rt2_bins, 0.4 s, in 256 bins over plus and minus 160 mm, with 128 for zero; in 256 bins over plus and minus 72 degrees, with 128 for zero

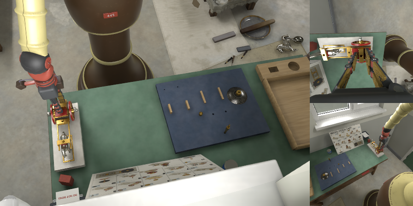R 556 -268 128, 0 0 -100, -100 3 0, 26. Camera 1151 -96 1126, -46 16 -88, 26 97 4

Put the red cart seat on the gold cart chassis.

0 129 132 141 128 128 128 204
